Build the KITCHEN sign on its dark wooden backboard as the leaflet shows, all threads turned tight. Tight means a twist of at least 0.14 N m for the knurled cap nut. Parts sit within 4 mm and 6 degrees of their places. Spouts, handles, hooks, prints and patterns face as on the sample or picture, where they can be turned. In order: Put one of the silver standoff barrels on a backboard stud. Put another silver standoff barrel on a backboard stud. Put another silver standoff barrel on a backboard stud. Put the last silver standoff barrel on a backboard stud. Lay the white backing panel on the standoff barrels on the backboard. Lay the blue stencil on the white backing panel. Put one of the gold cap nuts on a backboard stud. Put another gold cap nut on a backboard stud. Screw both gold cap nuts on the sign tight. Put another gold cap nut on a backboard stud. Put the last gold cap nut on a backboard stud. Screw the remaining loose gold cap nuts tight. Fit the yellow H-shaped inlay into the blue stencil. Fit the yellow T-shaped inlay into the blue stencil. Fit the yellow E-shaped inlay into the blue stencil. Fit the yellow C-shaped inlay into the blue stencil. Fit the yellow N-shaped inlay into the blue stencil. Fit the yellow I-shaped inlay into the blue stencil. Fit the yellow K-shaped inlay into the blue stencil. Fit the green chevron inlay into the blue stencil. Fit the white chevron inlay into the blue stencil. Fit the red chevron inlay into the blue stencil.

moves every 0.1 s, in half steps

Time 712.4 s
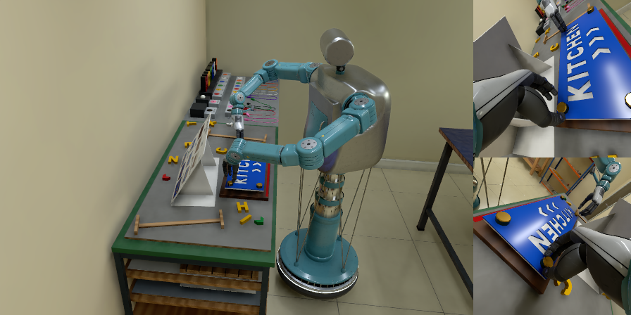C530 R511730688500600500500500400022t510527624i525563625m507565626e556655757 L499724591500600500540500408040t515481624i524425625m506426625e569664538

R500500500500486500500t501499500i500502500m500502500
R500500500500486500500t501498500i500502500m500503500
R500496500500488500500t502492500i500509500m500508500
R500490500500488500500t503492500i499510500m500508500
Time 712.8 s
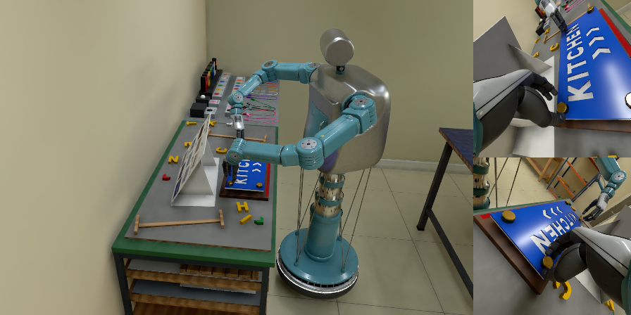C530 R511730688500600500509500400028t511525624i525567625m507569626e555655756 L499724591500600500540500408040t515481624i524425625m506426625e569664538

R500474500500486500500t503494500
R500462500500486500500i499503500
R500472500
Rt501500500
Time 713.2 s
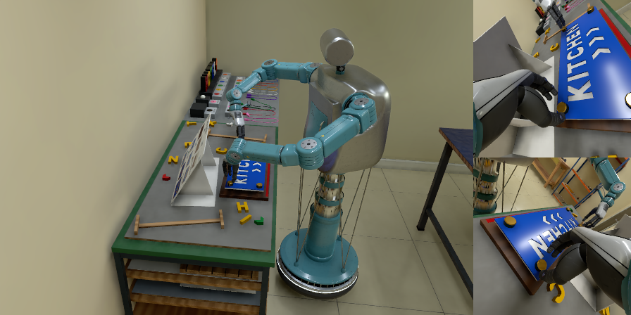C530 R511724688500600500517500401041t514519624i524575625m507575626e554654755 L499724591500600500540500408040t515481624i524425625m506426625e569664538

hold
R500500500
hold
Lt500501501i499498501m500501500
Lt500507502i498491502m500508497
Lt500518502i495480502m499522480
Lt500526499i495478499m500529460
